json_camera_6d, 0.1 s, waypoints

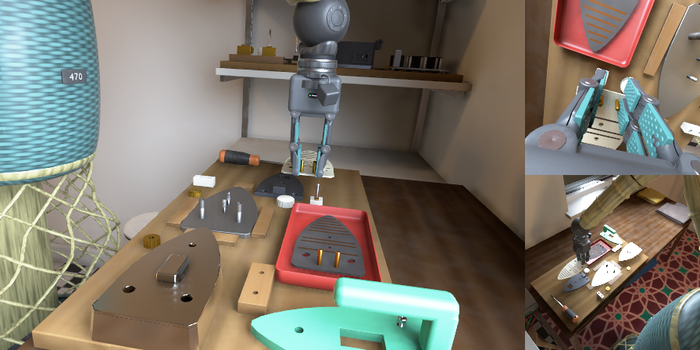R 80 -22 639, -5 95 31, -99 -9 13, 27. Camera 280, 5 -95 -31
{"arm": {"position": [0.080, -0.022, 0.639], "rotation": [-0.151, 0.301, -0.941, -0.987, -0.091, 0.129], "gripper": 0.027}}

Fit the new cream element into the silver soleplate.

{"arm": {"position": [0.040, -0.013, 0.609], "rotation": [-0.160, 0.297, -0.941, -0.986, -0.094, 0.138], "gripper": 0.000}}
